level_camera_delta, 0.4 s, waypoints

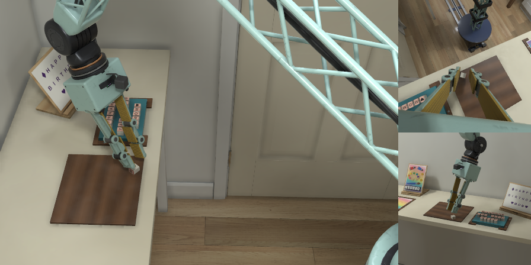R -156 966 908, 34 91 -23, -55 0 -83, 31. Base. Camera 1035, 1 70 71, 100 -1 0

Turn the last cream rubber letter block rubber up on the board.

R498502495493452482500 B500500500
